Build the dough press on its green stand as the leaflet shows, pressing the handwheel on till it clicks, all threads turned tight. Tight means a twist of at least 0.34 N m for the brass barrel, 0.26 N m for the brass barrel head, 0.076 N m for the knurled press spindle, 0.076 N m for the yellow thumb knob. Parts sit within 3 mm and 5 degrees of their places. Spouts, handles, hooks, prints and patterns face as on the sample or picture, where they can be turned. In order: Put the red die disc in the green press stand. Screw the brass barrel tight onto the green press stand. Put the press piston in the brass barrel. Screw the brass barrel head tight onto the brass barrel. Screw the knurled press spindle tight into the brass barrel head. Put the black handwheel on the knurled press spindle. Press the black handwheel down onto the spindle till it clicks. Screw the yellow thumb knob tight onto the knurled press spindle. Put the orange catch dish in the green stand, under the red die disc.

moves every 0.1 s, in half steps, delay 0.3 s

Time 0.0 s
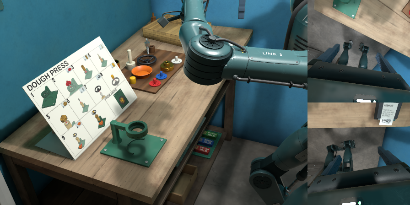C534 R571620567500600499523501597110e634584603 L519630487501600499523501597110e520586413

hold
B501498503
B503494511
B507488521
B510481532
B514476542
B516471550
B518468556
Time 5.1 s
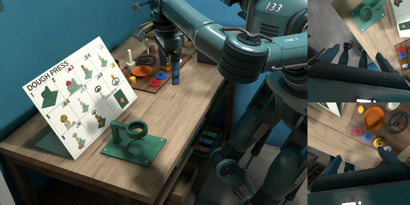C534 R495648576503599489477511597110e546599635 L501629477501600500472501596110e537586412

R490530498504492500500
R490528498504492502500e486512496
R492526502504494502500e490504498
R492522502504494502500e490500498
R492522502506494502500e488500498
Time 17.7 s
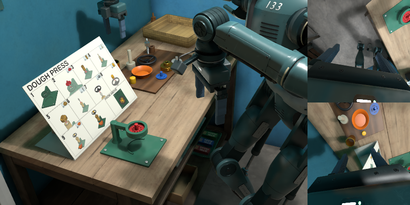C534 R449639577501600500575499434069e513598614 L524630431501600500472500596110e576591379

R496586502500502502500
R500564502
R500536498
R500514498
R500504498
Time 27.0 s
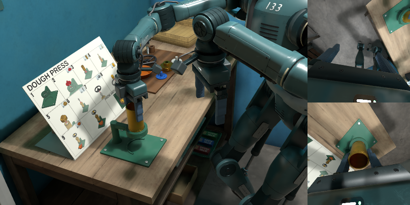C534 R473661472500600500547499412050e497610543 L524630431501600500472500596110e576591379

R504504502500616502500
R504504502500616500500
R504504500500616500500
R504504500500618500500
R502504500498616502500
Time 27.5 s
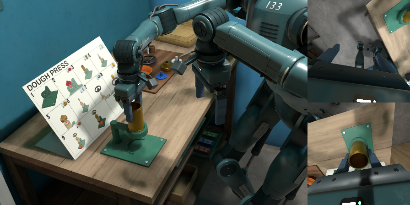C534 R473661472500600500448500415050e497613543 L524630430501600500472500596110e576591379

R502504500498608502500
R502504500500570502500
R502504500500528502500
hold
hold
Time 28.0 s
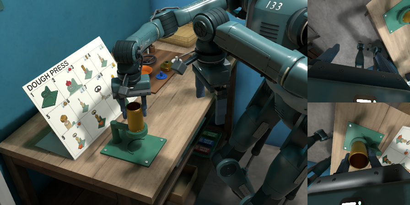C534 R473661472501600500400501497050e498616542 L524630430501600500472500596110e577591379

R502506500500498502511
hold
hold
hold
R500500500500492500500
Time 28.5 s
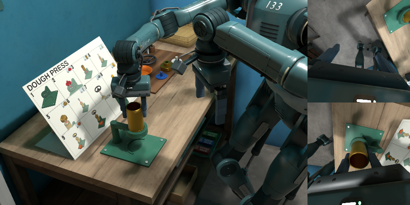C534 R473661472501600501400501502054e498616542 L524629431501600500472500596110e577591379

R500500500500454500500
R500498500500412500500
R500498500500390500500
R498498500500384498500
R498500500500384500500
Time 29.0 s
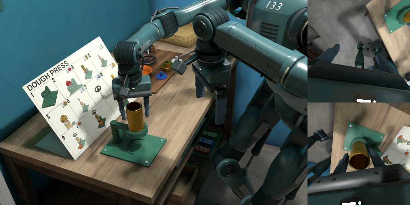C534 R473662472500600500402500481061e498616542 L524629431501600500472500596110e577591379

R500500500500384500500
R502500500500384500500
R500498500500384500500
R500498500502384500500
R500500500502384500500
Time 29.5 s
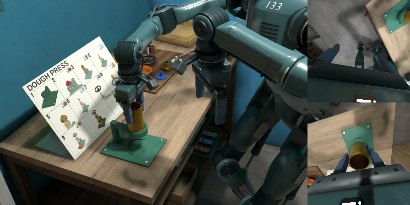C534 R473662472500600500466500406061e497613543 L524629431501600500472500596110e577591379

R500500500500384500500
R500500500500384500500
R500498500500384500500
R500500500502384500500e500500498
R500500500502384500500
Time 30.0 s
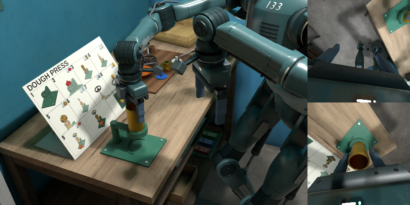C534 R473661472500600500563500422061e497610543 L524629431501600500472500596110e577591379

R500500500500384498500
R500498500500384498500
R498498500500384500500
R500500500500384500500
R500500500502384500500
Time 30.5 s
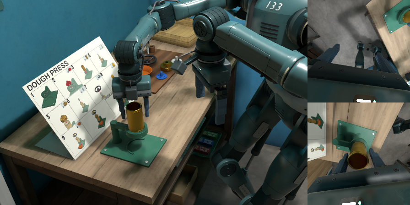C534 R473661472500600500599500514061e496609543 L524629431501600500472500596110e576591379

R500500500502384500500
R500500500500384500500
R500500500500384500500
R500498500500384500500
R500498500502384500500
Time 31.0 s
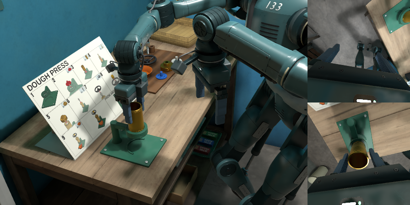C534 R473661472500600500538500592061e496607543 L524629431501600500472500596110e576591379

R500500500502384500500
R500500500502384500500
R500500500500392500500
R500500500500430500500
hold
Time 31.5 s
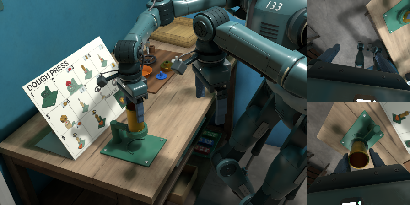C534 R473661472500600500440500580061e496606544 L524629431501600500472500596110e576591379

R500500500500494500500
R500500500500500500460
R500500500500500500460
R500500500500502500460
R500500500500500500460
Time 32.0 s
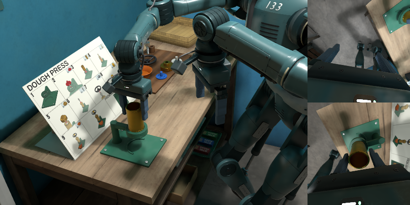C534 R473661472500600500413500549061e496605544 L524629431501600500472500596110e576591379

R500500500500508500490
R500500500500546500490
R500500500500588500490
R500500500500612500500
R500500500500616500500
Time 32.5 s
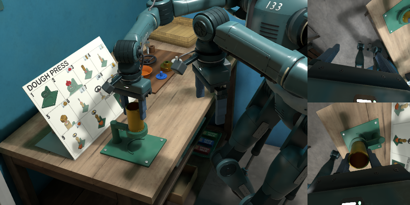C534 R473661472500600499416500553050e496605544 L524629431501600500472500596110e576591379

R500500500500616500500e502512498
R500500500500618500500
R500500500500618500500
R500500502498618500500
R500500502498616500500
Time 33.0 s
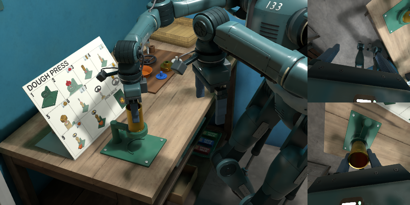C534 R473661472500600500498500600049e496606543 L524629430501600500472500596110e577591379

R500500502498616502500
R500500502498618502500
R500500502498618502500
R500500502498616502500
R500500504498616502500
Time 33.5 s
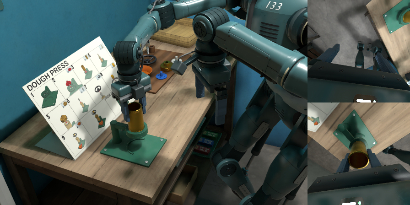C534 R473661471501600500585499552049e496608543 L524630430501600500472500596110e577591379

R502500504500618502500
R502500504500618502500
R502500504500618502500
R502500504500616502500
R504500502500616502500
